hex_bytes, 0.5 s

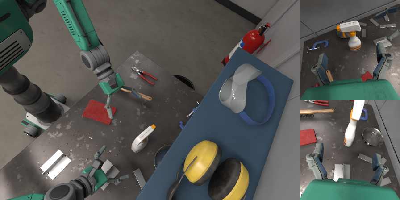R -31 668 56, 60 59 55, 67 0 -74, 116. L -4 591 245, 55 57 -61, -74 0 -67, 116. Base. Camera 832, 13 89 43, 99 -15 0

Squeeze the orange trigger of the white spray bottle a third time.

8048027878008008000008007F57FF800800800000800800800
